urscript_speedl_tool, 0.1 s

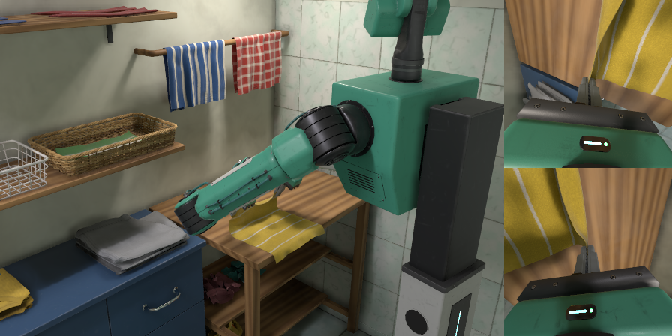R 97 814 1729, -34 89 31, -65 -46 61, 2. L -73 803 1548, -33 89 31, 65 45 -61, 2. Base. Camera 894, 0 38 92, 100 0 0

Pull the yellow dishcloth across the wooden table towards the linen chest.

speedl(in_tool([-0.001, -0.070, -0.003, -0.26, 0.05, 0.02]), a=5) # right
rq_move(255) # right
speedl(in_tool([0.004, 0.085, -0.001, 0.21, 0.02, -0.01]), a=5) # left
rq_move(252) # left
set_base([0.000, 0.000, 0.00])
